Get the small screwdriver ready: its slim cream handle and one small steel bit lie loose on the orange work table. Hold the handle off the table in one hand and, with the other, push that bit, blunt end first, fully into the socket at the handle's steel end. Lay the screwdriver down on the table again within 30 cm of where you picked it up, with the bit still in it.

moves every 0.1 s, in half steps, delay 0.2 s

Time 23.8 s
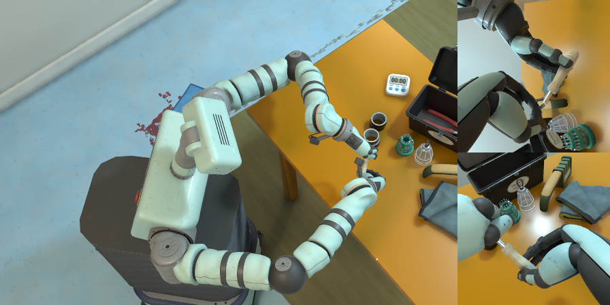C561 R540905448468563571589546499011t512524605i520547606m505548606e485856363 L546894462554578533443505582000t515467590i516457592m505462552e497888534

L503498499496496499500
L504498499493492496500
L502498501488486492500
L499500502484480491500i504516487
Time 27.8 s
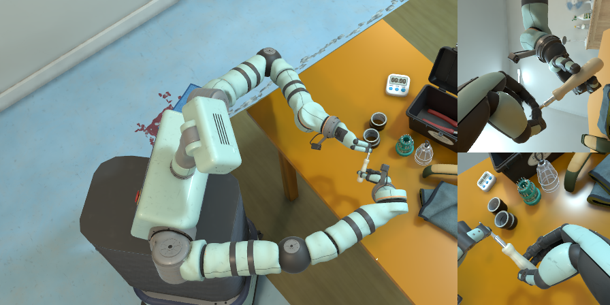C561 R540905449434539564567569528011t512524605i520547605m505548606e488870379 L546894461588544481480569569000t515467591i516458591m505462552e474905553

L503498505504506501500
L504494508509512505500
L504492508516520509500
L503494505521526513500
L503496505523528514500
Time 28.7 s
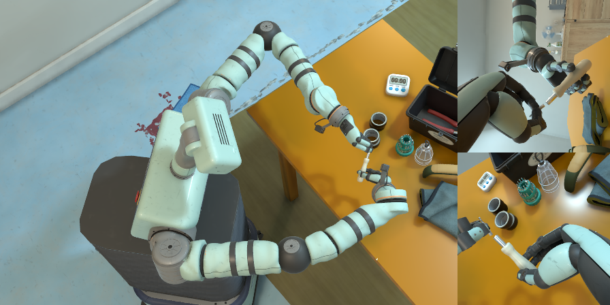C561 R540905449434539564567569528011t513524605i520547605m505548605e488870379 L547893462575559471493552585000t515467591i516458591m505462552e476874558

hold
L499502502506496487500
L497504501513488475500
L496504501511484472500
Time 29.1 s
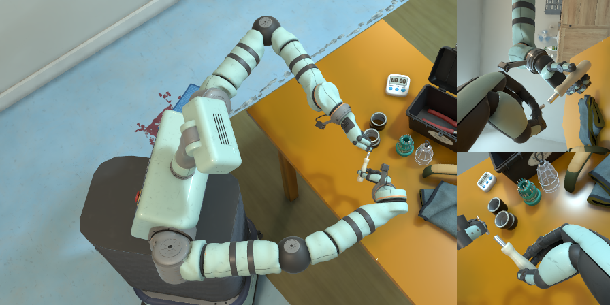C561 R540905449433539564567569528011t513524605i520547605m505548605e488870379 L547893462575560470493551586000t515467591i516458591m505462552e476873558

L496502501509486473500
L497502501506492483500
L499500502
hold
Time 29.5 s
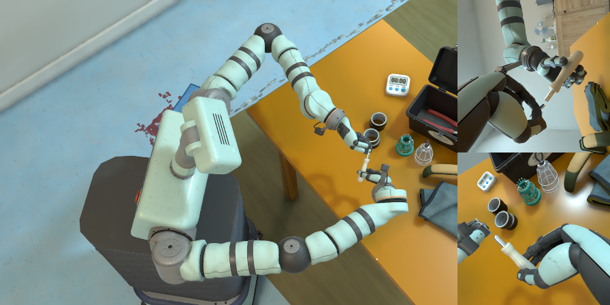C561 R540905449434539564567569528011t513524605i520547605m505548605e488870379 L546893462588545484494545589000t515467591i516458591m505462552e476883558

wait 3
L501500503
hold
hold
L498504499499498496500
L497506497498496493500
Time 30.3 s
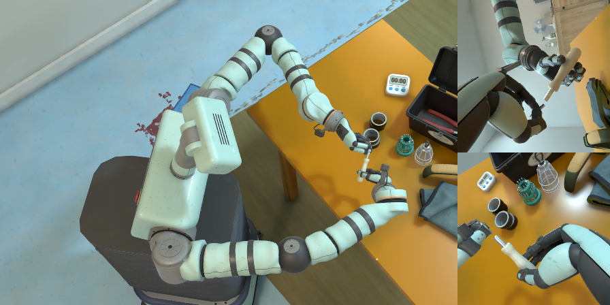C561 R540905449434539564567569528011t513524605i520547605m505548605e488870379 L546893462588544484494544589000t515467591i516458591m505462552e476883558

L499504497
Ri499494498 L499500497
hold
L498500499
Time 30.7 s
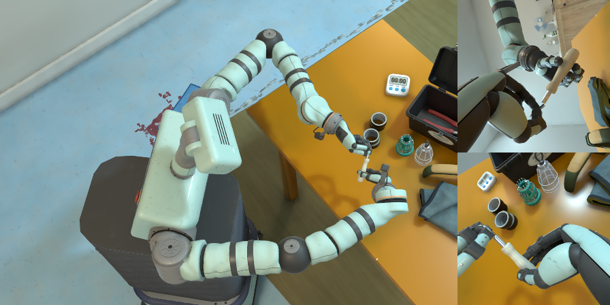C561 R540905449434539564567569528011t513524605i520547605m505548605e488870379 L546894461590541486494545589000t515467591i516458591m505462552e476887557

L501498498495498503500
L501498498488498504500
L500500500481496506500
L501502503475492506500
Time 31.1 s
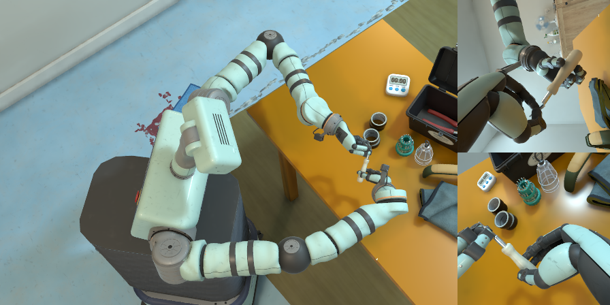C561 R540905449434539564567569528011t512524605i521547605m505548605e488870379 L546893461589542485492549587000t515467591i516458591m505462552e477889556

L501502504473492506500
R501498503 L501504504475492506500
hold
L499502502495498503500
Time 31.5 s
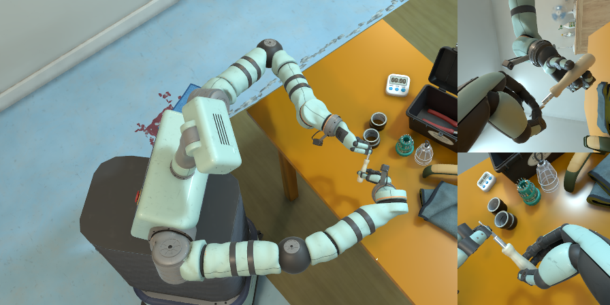C561 R540905449434539564567569528011t512524605i521546605m505548606e488870379 L546894461588543482486562577000t515467591i516458591m505462552e476897555

hold
hold
L501496504509500492500
L502492507518500489500
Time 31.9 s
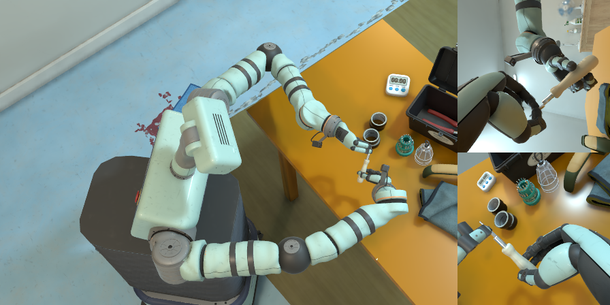C561 R540905449434539564567569528011t512524605i521547605m505548606e488870379 L546894461588544481483565574000t515467591i516458591m505462552e475901554

L502492507513500494500
hold
hold
hold
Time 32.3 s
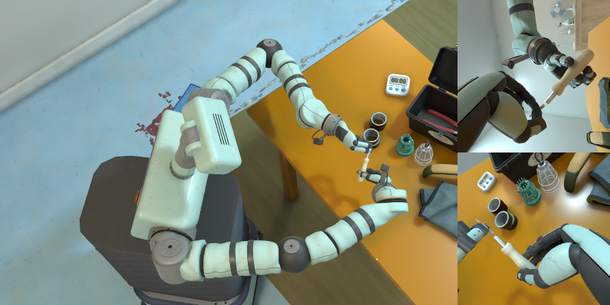C561 R540905449434539564567569528011t513524605i521547605m505548605e488870379 L546893462590541485487559580000t515467591i516458591m505462552e475897555

L499502502501502503500
L497506503501504504500
L497506501
L498502499
hold
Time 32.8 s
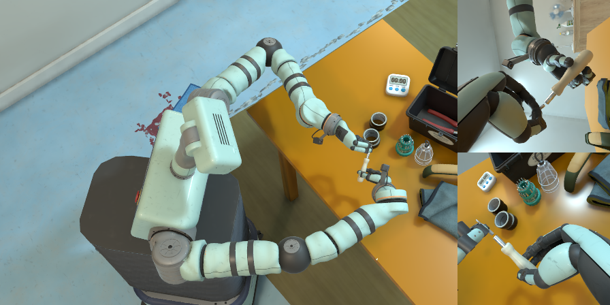C561 R540905449434539564567569528011t513524605i521547605m505548605e488870379 L546893462589543484487558580000t515467591i516458591m505462552e475896556

L500498500497502501500
L500498500495500503500
L500500500493500502500
L500500500496500501500
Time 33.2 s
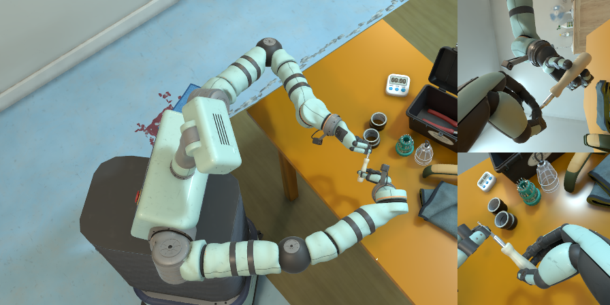C561 R540905449434539564567569528011t513524605i521547605m505548605e488870379 L546893461588543482487559580000t515467591i516458591m505462552e475896555

hold
hold
L501500504504500499500
L501500504511502497500
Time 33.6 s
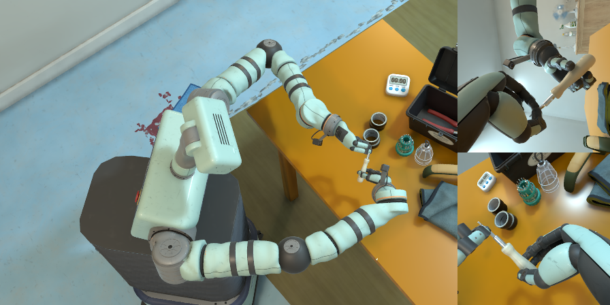C561 R540905449434539564567569528011t513524605i521547605m505548605e488870379 L546893461588543482486561578000t515467591i516458591m505462552e475897555

L501500504512502496500
L501502504509502499500
L499502502
L499500502
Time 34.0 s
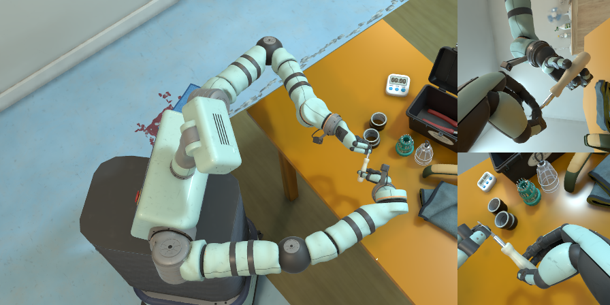C561 R540905449434539564567569528011t513524605i521547605m505548605e488870379 L546894461589543484488556582000t515467591i516458591m505462552e476893556

hold
hold
L500500500
hold
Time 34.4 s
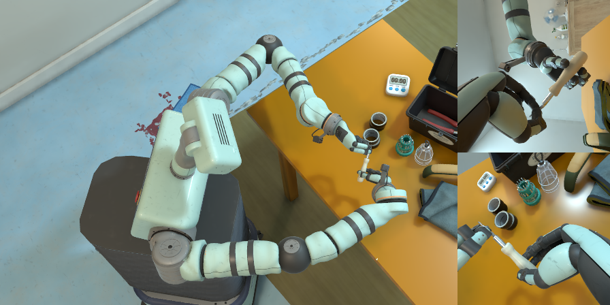C561 R540905449434539564567569528011t513524605i521547605m505548605e488870379 L546894461589543484488555583000t515467591i516458591m505462552e476893556

L500500500500502500500
L500498500
L500498500
L500500500497500501500
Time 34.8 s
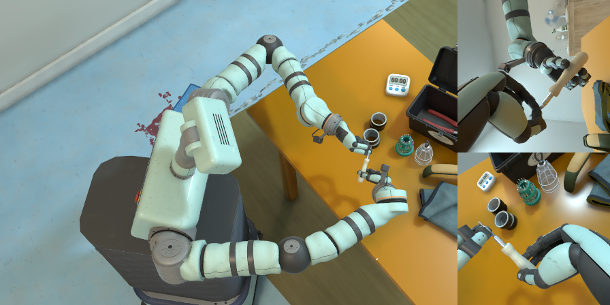C561 R540905449434539564567569528011t513524605i521547605m505548605e488870379 L546893461589543483489554583000t515467591i516458591m505462552e476893556

hold
hold
L501500503499502502500
L501500504497502503500
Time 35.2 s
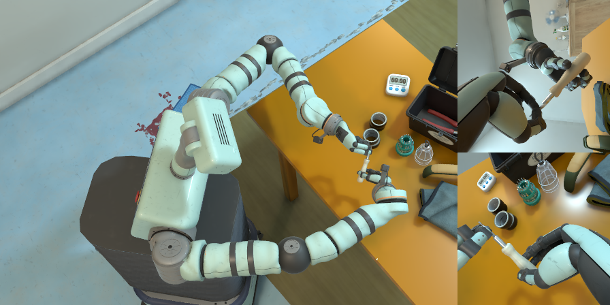C561 R540905449434539564567569528011t512524605i521547605m505548605e488870379 L546893461588544483489555583000t515467591i516458591m505462552e476893556

L501500504496502505500
L501500504496502505500
L501500503497502503500
hold
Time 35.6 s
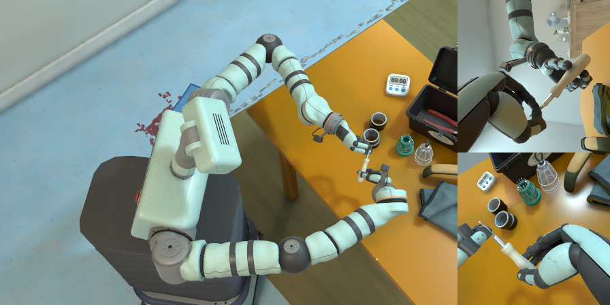C561 R540905449434539564567569528011t513524605i521547605m505548605e488870379 L546894461586546480489557582000t515467591i516458591m505462552e476892556

hold
L500500500
hold
hold
hold
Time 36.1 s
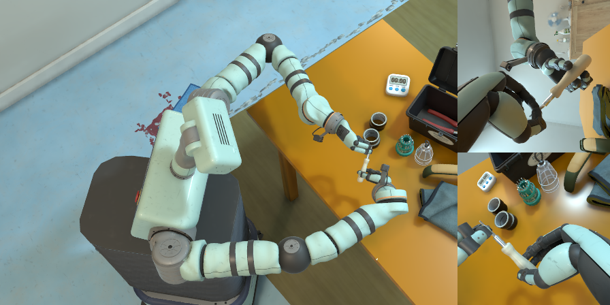C561 R540905449434539564567569528011t513524605i521547605m505548605e488870379 L546894461586546479489557581000t515467591i516458591m505462552e476892556

L500500500501492509500
L502500501504484518500e525468487
L502500501507482523500
L500500500507482523500
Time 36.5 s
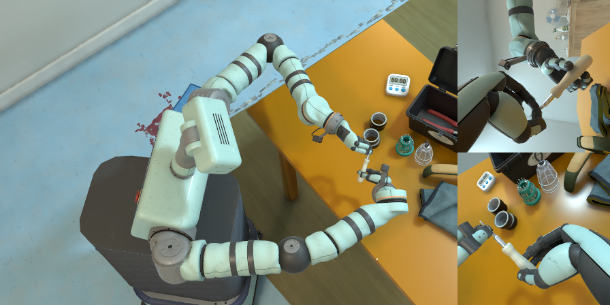C561 R540905449434539564567569528011t512524605i521547605m505548605e488870379 L546894461585550483483556581000t515467591i516458591m505462552e477891556

hold
L499500502501496504500
hold
L499500502500500500500
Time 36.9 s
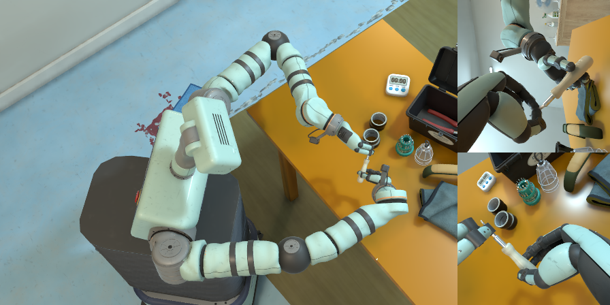C561 R540906449433539564567569528011t513524605i521547605m505548605e488870379 L546894461579561493468550581000t515467591i516458591m505462552e481885553

L500500500499500502500
L502500501503492509500
Rt503516495i498493498 L502500501507484517500
L503498499508482520500
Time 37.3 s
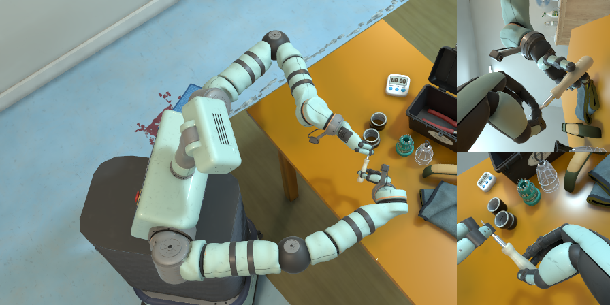C561 R540905449434539564567569528011t513524605i521547605m505548605e488870379 L546894461578563495466549581000t515467591i516458591m505462552e481885553

L503498499508482520500
L500500500506488513500
hold
L499500504499500502500
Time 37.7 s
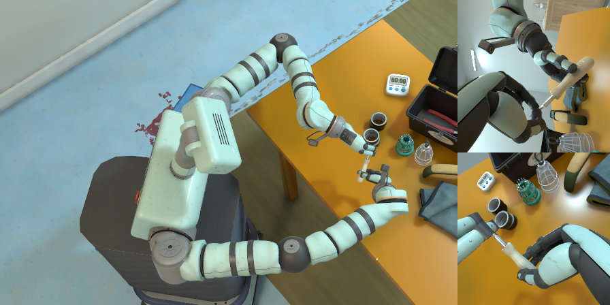C561 R540905449434539564567569528011t513524605i520547606m505548605e488870379 L547894461568572508450538578000t515467591i516458591m505462552e487883548

hold
Lt504485491i504514488
L500500500499498497500
L499500502492494493500
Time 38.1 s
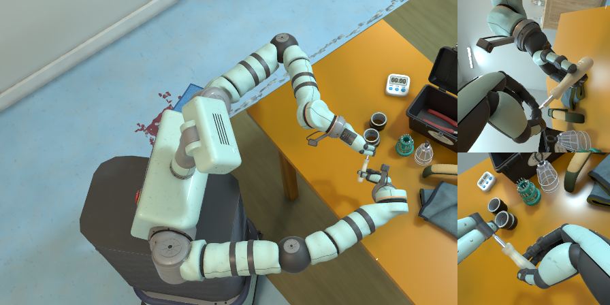C561 R540905449434539564567569528011t513524605i520547606m505548605e488870379 L546895461567573509449537578000t515467591i516458591m505462552e488882547

L496502505484490491500
L496502505481490487500
L496502505484492486500
L497504503488490492500
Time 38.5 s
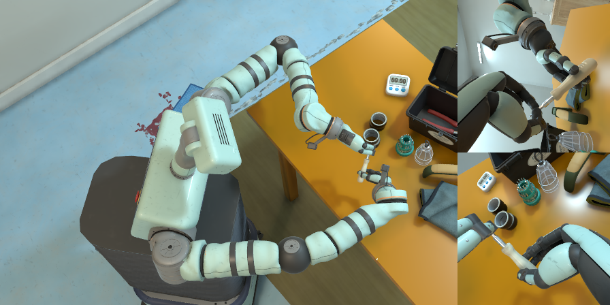C561 R540905449434539564567569528011t513524605i520547606m505548605e488870379 L546895461571570506448546572000t515467591i516458591m505462552e487885548

L497502501492488499500
L500500500497492503500
L500500500
hold
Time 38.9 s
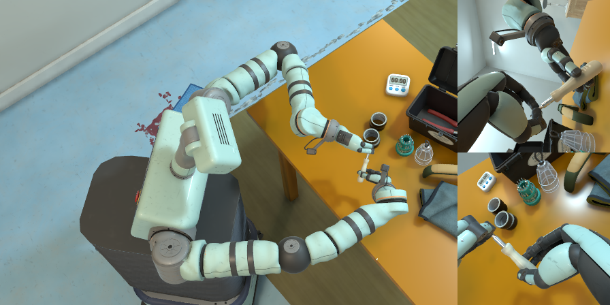C561 R540905449434539564567569528011t513524605i520547606m505548605e488870379 L546895461573568506445554564000t515467591i516458591m505462552e487891546

hold
L499500502503500497500
L499500502506498496500t503489494i503511492
L499498502505498497500t501496498i501504497
Lt500501500i500499500
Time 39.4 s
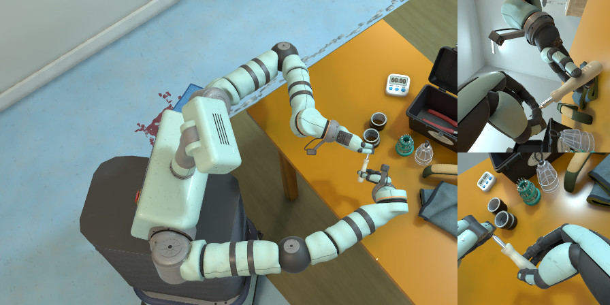C561 R540905449434539564567569528011t513524605i520547606m505548605e488870379 L546895462574567507445553564000t515467591i516458591m505462552e487891546

Lt500502500i500499500
Lt500502500i500498500
Lt500503500i500498500
Lt500506500i499493500m500500502
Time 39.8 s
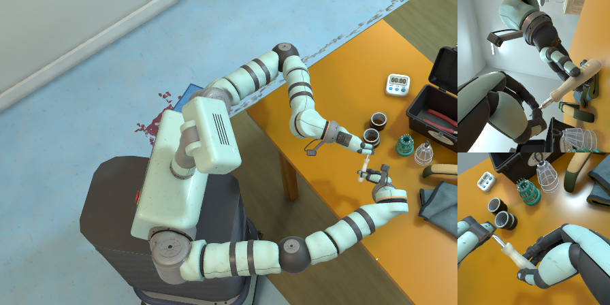C561 R540905449434539564567569528011t513524605i520547606m505548605e488870379 L546895462574566510445552565000t515468591i516456592m505462552e488891546

Lt500506500i499492500m500501505
Lt500504500m500502506
Lt499500500m500501506
L501500504t500499500m500500505
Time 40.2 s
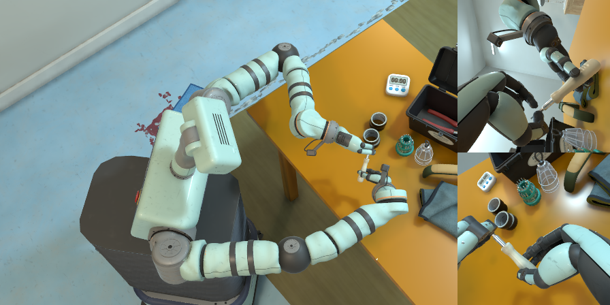C561 R540905449434539564567569528011t513524605i520547606m505548605e488870379 L546895462574566510445552565004t515473591i515451592m505463554e488891546

L502498507m500499504
L502496507
hold
L501498504
